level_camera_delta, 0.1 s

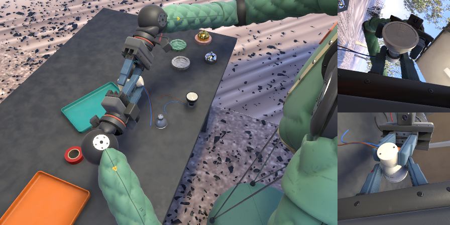R -118 535 546, -34 49 -80, -27 -87 -42, 49. L -87 525 540, 38 -14 92, -32 -95 -1, 27. Camera 816, 0 77 64, 100 0 0

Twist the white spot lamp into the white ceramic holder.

R501499500507497500490 L499501500499500501473
